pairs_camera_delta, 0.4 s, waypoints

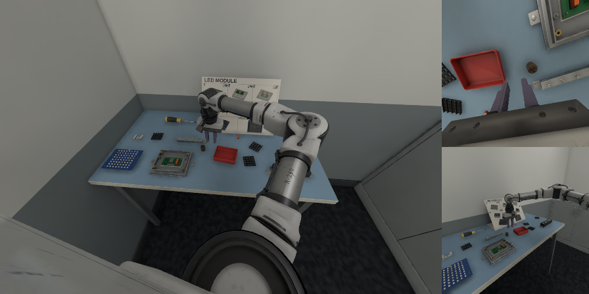R -48 -35 736, 0 69 72, -98 -15 14, 26. Base. Camera 579, 0 -69 -72

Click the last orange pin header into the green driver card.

position x=+143 y=-51 z=+71 rotation rx=-0.1 ry=+4.4 rz=+4.0 grip=+1 | base forward=+0 left=+0 turn_left=+0.0
